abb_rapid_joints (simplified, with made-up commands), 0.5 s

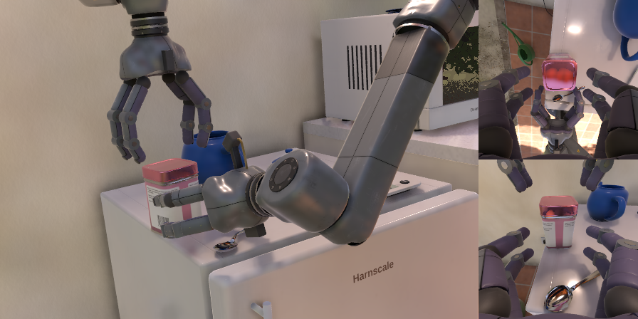R joints 94 -6 -135 97 13 -83 -135, 650 199 913, 96 10 -27, 11 -99 1, 100, tips 22 -60 176, 22 59 176, -22 59 176, -22 -59 176. L joints 103 37 -109 65 -76 85 -58, 730 210 1003, 0 0 -100, 12 -99 0, 100, tips 22 59 176, 22 -59 176, -22 -59 176, -22 59 176. Torso joints 632. Camera -113 542 1178, 85 -47 -23, -51 -86 -9
T_ROB_R: MoveAbsJ [93.7,-6.0,-135.2,96.7,13.3,-82.8,-135.3], v10, fine, tool0;
T_ROB_R: g_MoveTo 99.9;
T_ROB_R: Set_thumb [22.1,-59.8,176.0];
T_ROB_R: Set_index [22.1,59.3,176.1];
T_ROB_R: Set_middle [-22.1,59.3,176.1];
T_ROB_R: Set_ring [-22.1,-59.4,176.1];
T_ROB_L: MoveAbsJ [103.2,37.2,-109.3,64.7,-75.7,84.6,-57.8], v10, fine, tool0;
T_ROB_L: g_MoveTo 99.6;
T_ROB_L: Set_thumb [22.1,59.4,176.3];
T_ROB_L: Set_index [22.1,-59.5,176.0];
T_ROB_L: Set_middle [-22.1,-59.5,176.0];
T_ROB_L: Set_ring [-22.1,59.5,176.0];
Set_torso [632.3];

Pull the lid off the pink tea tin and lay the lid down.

T_ROB_R: MoveAbsJ [92.2,-4.7,-134.4,96.1,10.3,-82.3,-136.0], v20, fine, tool0;
T_ROB_R: g_MoveTo 100.2;
T_ROB_R: Set_thumb [22.1,-59.4,176.1];
T_ROB_R: Set_index [22.1,59.6,176.1];
T_ROB_R: Set_middle [-22.1,59.6,176.1];
T_ROB_R: Set_ring [-22.1,-59.7,176.1];
T_ROB_L: MoveAbsJ [103.2,37.2,-109.2,64.7,-75.7,84.4,-57.7], v10, fine, tool0;
T_ROB_L: g_MoveTo 99.9;
T_ROB_L: Set_thumb [22.1,59.5,176.3];
T_ROB_L: Set_index [22.1,-59.6,175.6];
T_ROB_L: Set_middle [-22.1,-59.6,175.6];
T_ROB_L: Set_ring [-22.1,59.7,175.6];
Set_torso [631.3];
